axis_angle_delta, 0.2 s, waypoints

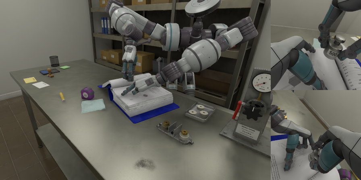R 576 -494 168, 0 1 -100, 95 -31 -1, 33, tips 22 32 153, 30 85 154, 5 84 154. L 600 -474 81, -58 -45 -68, -64 76 4, 84, tips 23 14 152, 30 -130 154, 8 -50 80. Camera 1464 -463 477, -91 0 -41, -1 100 1

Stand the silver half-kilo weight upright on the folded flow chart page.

right position: -1.0 1.5 -2.5; rotation: 0.23 0.93 0.27 0.6; gripper: 1.9; thumb: 0.2 2.3 -0.6; index: 0.0 -1.4 -0.4; middle: 0.1 -0.8 -0.3
left position: 0.0 -0.1 0.0; rotation: -0.64 -0.71 0.29 0.2; gripper: 8.3; thumb: -0.1 -0.1 0.0; index: 0.0 0.0 0.0; middle: 0.0 0.0 0.0
